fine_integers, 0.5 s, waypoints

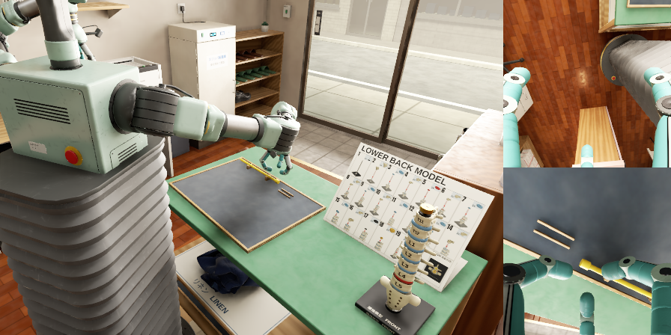R 582 -365 83, -1 4 -100, 50 86 3, 38, tips 0 -27 132, 23 14 132, -24 14 132. L 345 295 454, 0 0 -100, 0 -100 0, 142, tips 0 82 147, 71 -41 147, -71 -41 147. Base. Camera -592 -663 778, 82 28 -49, 34 -94 3
58183,-36528,8311,-8093,-30134,-509,3839,0,-2692,13233,2319,1368,13203,-2403,1386,13213,34509,29453,45370,31408,9,-38,14210,0,8201,14657,7110,-4105,14652,-7109,-4104,14653,0,0,0

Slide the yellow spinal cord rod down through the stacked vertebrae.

59781,-36083,5498,-7670,-30426,56,3803,0,-2600,13238,2224,1267,13199,-2250,1281,13216,34429,29448,45393,31407,7,-32,14210,0,8201,14656,7110,-4105,14652,-7109,-4104,14653,1,-4,-3
